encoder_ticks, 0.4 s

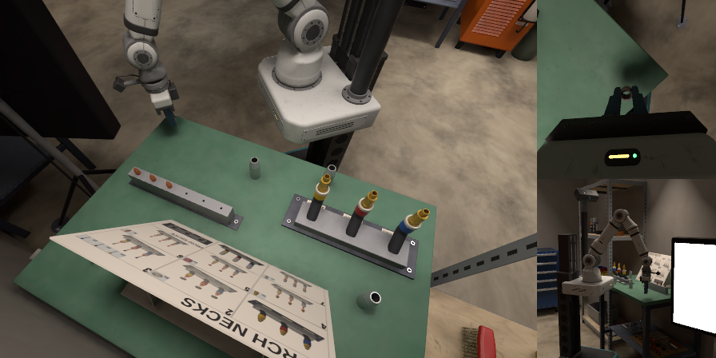R joints -3 30 125 0 26 0, 483 24 52, -1 0 -100, 6 -100 0, 19. Torso joints 515. Base. Camera 384 658 609, -18 -51 -84, -95 32 1
2010,2387,3468,2043,2341,2053,19,515,0,0,2048

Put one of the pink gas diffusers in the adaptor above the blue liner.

1906,2248,3537,2050,2412,2036,0,515,0,0,2048
